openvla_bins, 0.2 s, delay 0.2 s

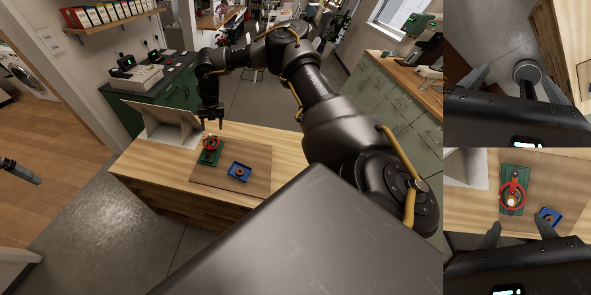R -46 -97 708, 0 65 76, 100 -7 6, 70. L -542 112 368, 0 65 76, 82 -43 37, 110. Head -35 49. Camera 713, 0 -65 -76

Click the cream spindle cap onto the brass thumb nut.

131 129 122 128 128 128 161 128 128 128 128 128 128 255 128 128
